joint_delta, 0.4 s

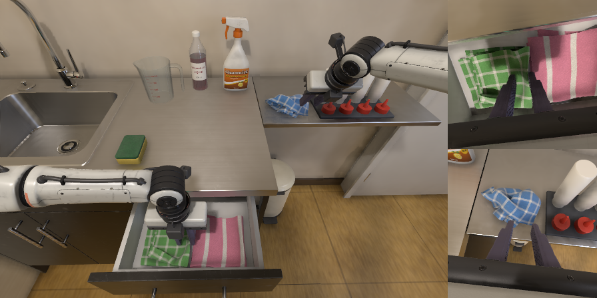R joints 97 37 -107 70 75 -49 -138, 729 -278 997, 61 0 -79, 0 -100 0, 35. L joints 69 32 -99 110 66 -78 -98, 365 104 796, 0 0 -100, 0 -100 0, 25. Torso joints 401. Base. Head 0 46. Camera 151 0 1371, 70 0 -72, 0 -100 0

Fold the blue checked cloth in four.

L522506518521529475503503 B500500500 E500500
